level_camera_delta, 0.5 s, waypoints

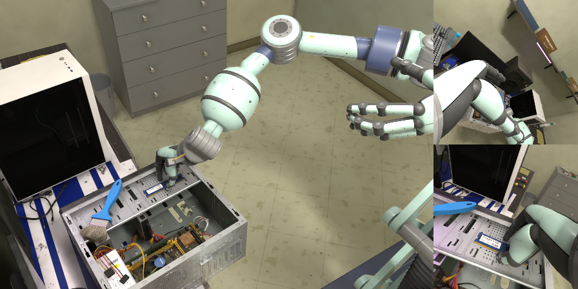R -150 800 715, -22 96 -15, -56 0 83, 14, tips 15 26 124, 15 67 126, 6 43 74, -10 40 66. L 235 357 504, -67 18 72, 67 -27 69, 96, tips 15 12 123, 21 -106 124, 4 -106 125, -13 -107 122. Camera 1598, -1 68 73, 100 1 0

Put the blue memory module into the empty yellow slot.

R499500500500500500489t500507500i501491500m500500500r500500500 L500500500
